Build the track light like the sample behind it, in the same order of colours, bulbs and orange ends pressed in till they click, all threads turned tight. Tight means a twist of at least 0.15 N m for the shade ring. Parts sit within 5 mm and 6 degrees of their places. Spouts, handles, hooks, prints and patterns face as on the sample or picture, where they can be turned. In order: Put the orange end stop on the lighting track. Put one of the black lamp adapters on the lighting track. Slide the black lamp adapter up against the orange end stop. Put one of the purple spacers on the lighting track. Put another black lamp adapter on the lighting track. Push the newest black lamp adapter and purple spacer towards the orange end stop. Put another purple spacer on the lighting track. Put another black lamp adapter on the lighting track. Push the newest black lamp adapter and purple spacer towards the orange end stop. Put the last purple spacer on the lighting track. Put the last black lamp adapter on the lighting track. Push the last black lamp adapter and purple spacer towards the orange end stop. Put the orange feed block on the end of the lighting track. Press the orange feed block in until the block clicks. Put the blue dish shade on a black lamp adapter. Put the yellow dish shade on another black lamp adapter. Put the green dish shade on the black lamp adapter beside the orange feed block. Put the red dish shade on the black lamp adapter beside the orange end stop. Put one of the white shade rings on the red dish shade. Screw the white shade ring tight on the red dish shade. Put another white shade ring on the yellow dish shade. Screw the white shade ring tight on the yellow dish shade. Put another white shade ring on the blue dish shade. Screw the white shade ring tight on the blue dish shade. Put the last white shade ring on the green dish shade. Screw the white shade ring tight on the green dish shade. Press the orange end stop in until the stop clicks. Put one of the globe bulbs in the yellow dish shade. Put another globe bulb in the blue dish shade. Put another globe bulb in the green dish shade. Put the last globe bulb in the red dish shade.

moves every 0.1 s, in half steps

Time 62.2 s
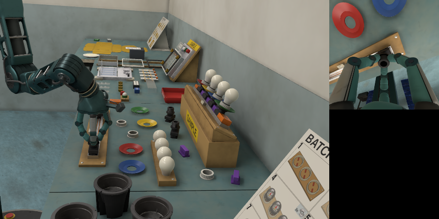C520 R453609483501600501425501434021t500480652i516509651m483510651e390572509

Ri478490487m523488486
Rt500516493i481491490m520489489
R502502500t500507497i492496496m509495496
R502504500500502500500t500499500i500500501m500500501
Rt500499500i501501500m499501500
Rt500498500i501501500m499501500
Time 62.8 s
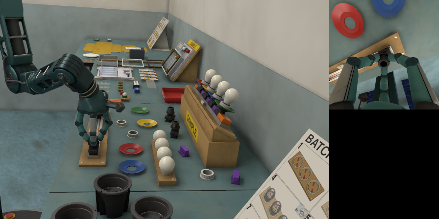C520 R453609483501600501424501435025t500479652i517510652m481511652e390572509

Rt500498499i502501499m499501499
R500502500500502500500t500496500i504502500m497502500
R500500500500504500500t500490500i511506500m490506500
R500500500500504500500t500485501i514508501m484509500
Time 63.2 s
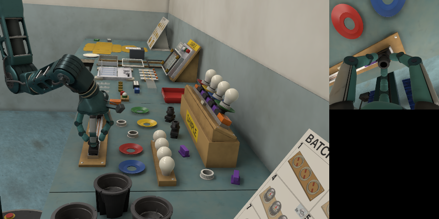C520 R453609483501600501423501436039t500472652i523513652m476514652e389572510

R500500500500504500500i512507501m488507501
R500502500500506500500m494504500
R500512502
R499526504498502502500
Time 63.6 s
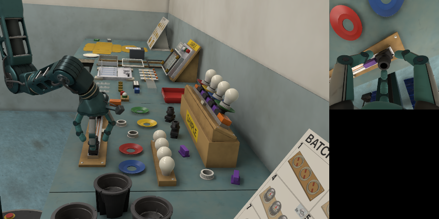C520 R453611483501600501421501439059t500462652i532519653m467519652e389573510

R497530510
R497526520
R494516542
R489506565
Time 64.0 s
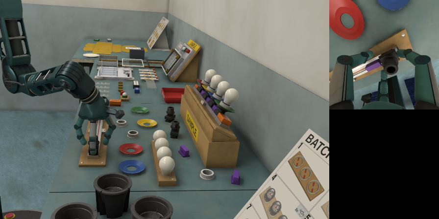C520 R452616488500600500421500439064t500462652i539522653m467519652e386574513

R486502585
R485502595i492495499
R484504601i488493498
R484504601i484491498
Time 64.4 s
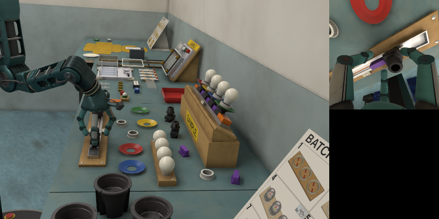C520 R450616507500600499421500439068t500462652i544526653m467519652e378575521

R484504601i482489497
R482502600i480488497
R482502600i478488496
R484504601i478487496
